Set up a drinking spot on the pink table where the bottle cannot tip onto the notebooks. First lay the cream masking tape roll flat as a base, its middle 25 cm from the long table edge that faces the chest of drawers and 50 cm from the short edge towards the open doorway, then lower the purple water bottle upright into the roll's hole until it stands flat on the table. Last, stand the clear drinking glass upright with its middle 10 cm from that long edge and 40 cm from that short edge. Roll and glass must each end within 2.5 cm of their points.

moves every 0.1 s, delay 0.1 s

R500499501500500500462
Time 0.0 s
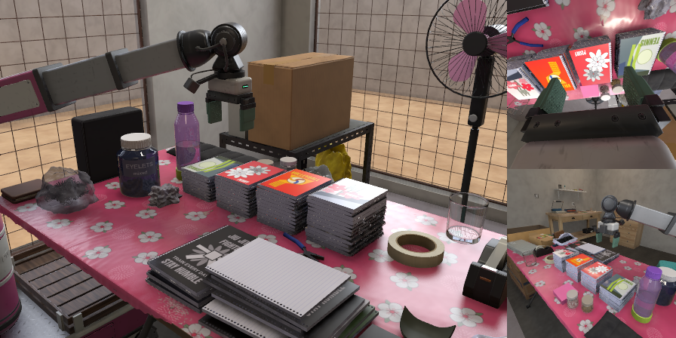C520 R485572518500600500426500567094e461529523

R505499498
R513501493499500500500
R525503487498500501500
R535505481498500502500
R544507476498500502500
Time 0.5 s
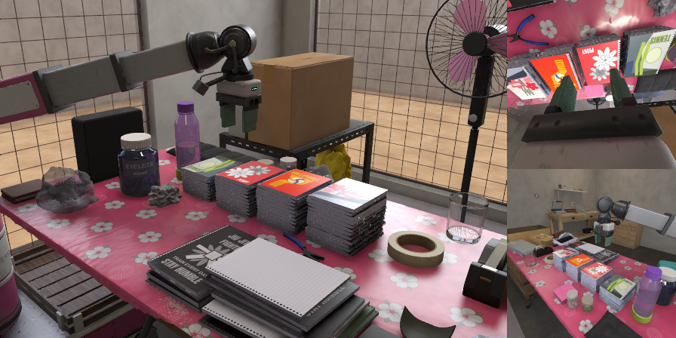C520 R490573516499600499426500567056e467530521

R548508473498500502500
R550507472497500502500
R551507471497500502500
R551508472497500502500
R551508472497500502500
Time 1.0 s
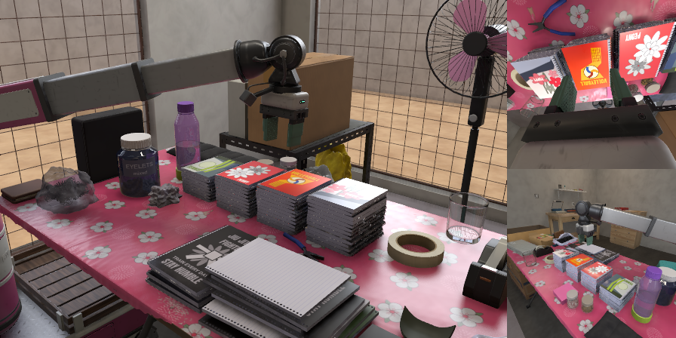C520 R515578502495600495426500567056e493533511

R551507473497500502500
R551507472497500502500
R550508472497500502500
R550508471497500502500
R550508472498500502500
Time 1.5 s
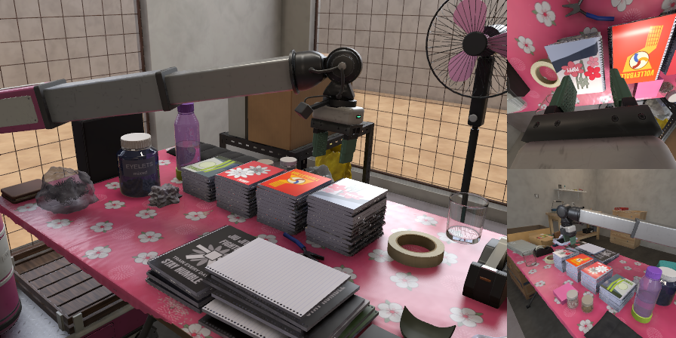C520 R543583487491599490426500567056e521537499

R551509472498500502500
R550511472497500502500
R550512472497500502500
R549515473497500502500
R548519474497500502500
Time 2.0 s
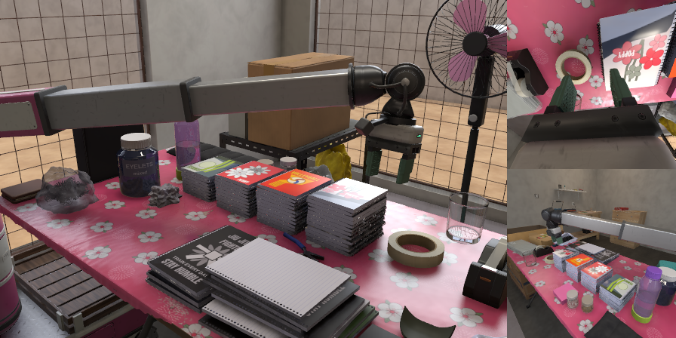C520 R569590473487598486426500567056e548542487

R545526476
R541531477498500501500
R532535482498500501500
R522536488
R511530494499500500500
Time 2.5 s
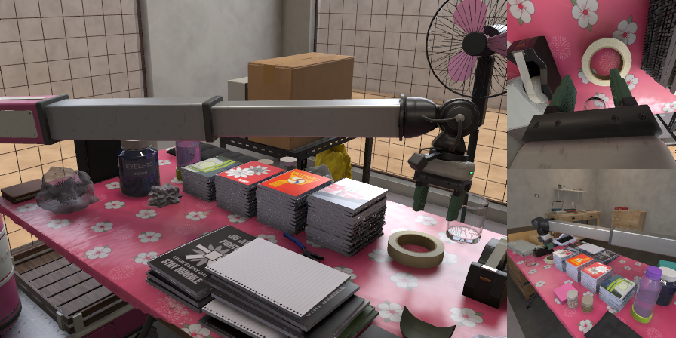C520 R590605462484597482426500567056e572556478

R505523497
R501513500
R500507501
R499503501
hold
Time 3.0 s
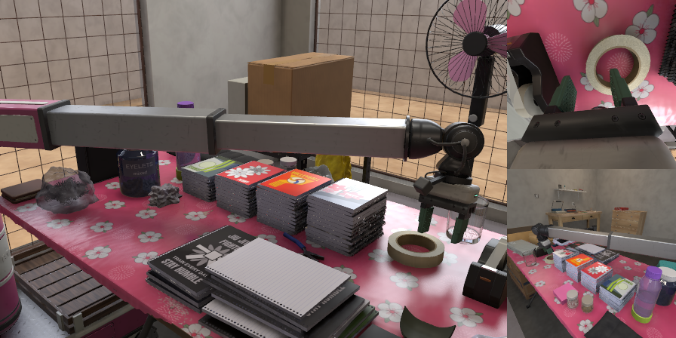C520 R592615460484597482426500567056e575566476

hold
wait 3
R499496502
hold
hold
hold
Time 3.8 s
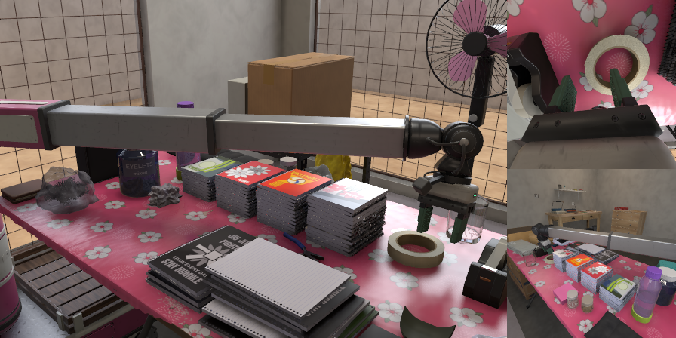C520 R592615461484597482426500567056e575566477

R500505500
R501513500
R501519500
R500520500
R499516501
R499510501
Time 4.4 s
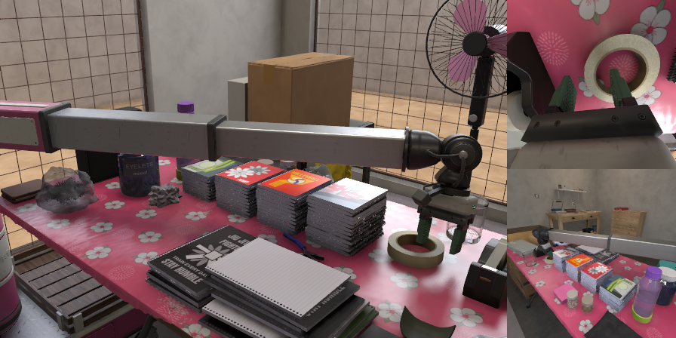C520 R592622460484597482426500567056e575573476

R500505501
R500503500
hold
hold
hold
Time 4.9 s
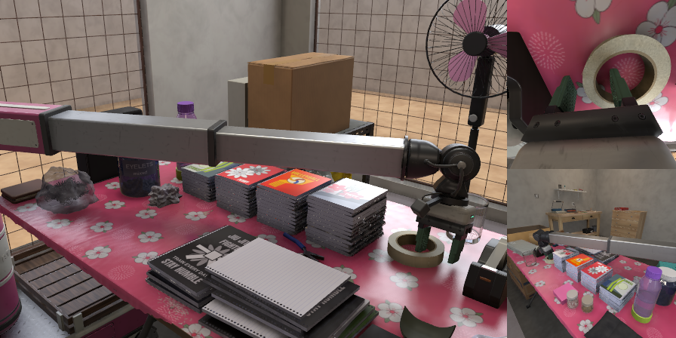C520 R592626460484597482426500567056e575577476

R500498501500500500460
R500498501500500500460
R500498501500500500460
R499498501500500500478
hold
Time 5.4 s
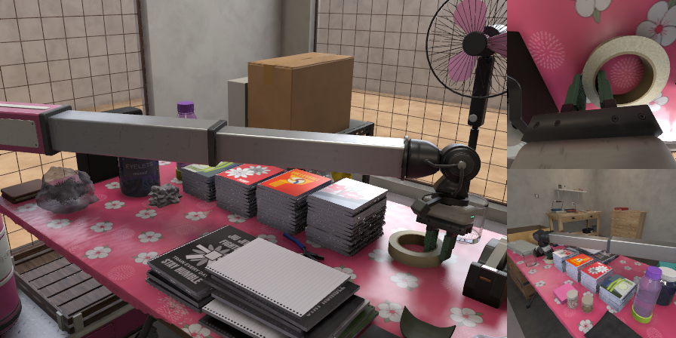C520 R592626461484597482426500567022e575577476

hold
R500493500
R500484501
R500471501
R499458501
R499448500
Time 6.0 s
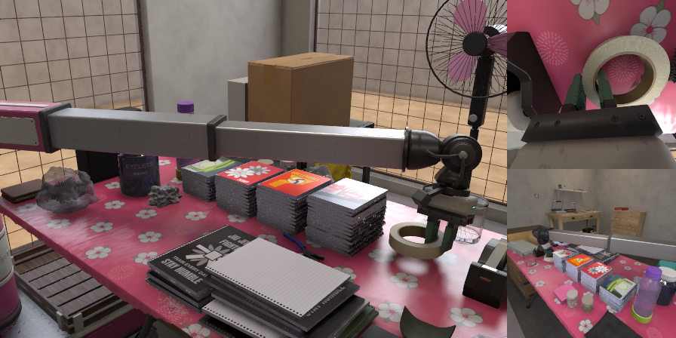C520 R592619461484597482426500567022e575572476

R499442501
R497440502500499501500
R492441504500497500500
R482446508500494500500
R470455512500490500500
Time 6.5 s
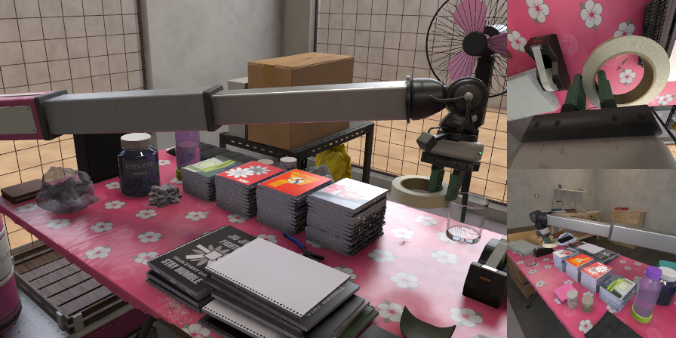C520 R590591461485597482424500565022e574547477

R460468516500487500500
R452484519500484500500
R447496522499482500500
R446503522499481501500
R446507522500481501500
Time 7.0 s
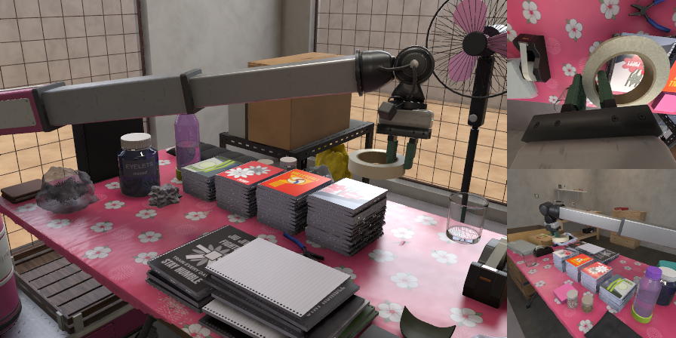C520 R568581469490597478410501543022e551535486

R447507522500482500500
R447507522500482500500
R447507522500482500500
R446507522500481501500
R446507522500481500500
